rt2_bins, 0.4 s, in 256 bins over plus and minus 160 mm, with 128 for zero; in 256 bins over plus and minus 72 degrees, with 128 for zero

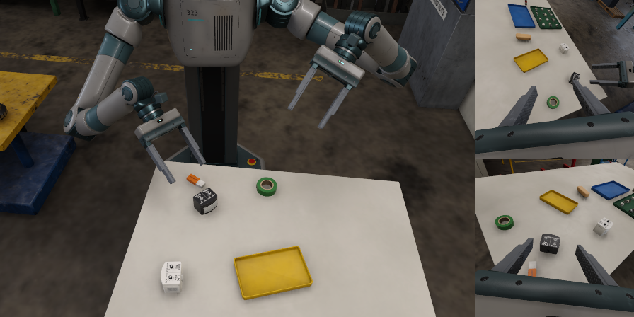R 590 -74 113, 61 51 -61, 65 -76 2, 96. L 564 246 283, 51 -53 -67, -40 -84 37, 80. Camera 1311 9 888, -70 6 -71, 6 100 3

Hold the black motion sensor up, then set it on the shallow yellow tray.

0 132 134 115 129 129 126 64 134 124 126 127 131 131 95
